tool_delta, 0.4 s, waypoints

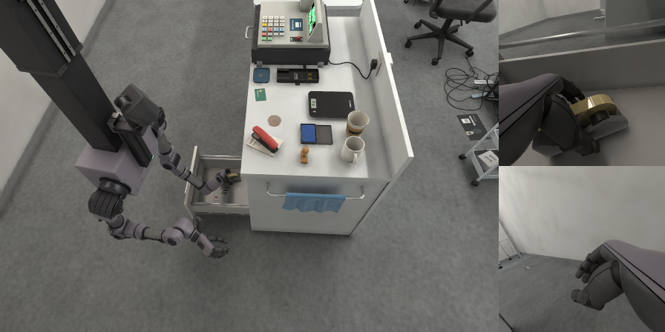R -169 1414 426, 84 52 13, 28 -21 -94, 20, tips 15 29 124, 22 64 125, 5 64 126, -12 65 122, -32 66 110. L -209 1781 996, 42 90 11, 26 0 -96, 75, tips 15 -3 125, 25 -93 126, 5 -92 125, -15 -92 122, -37 -91 108. Base. Camera 1888, -4 85 52, 100 4 0

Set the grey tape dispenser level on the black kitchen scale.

R500500500500500500501t500500500i500500500m500499499r500500500l500501500 L498500504500501499498t500499500i500503500m500502500r500502500l500500500 B500500500
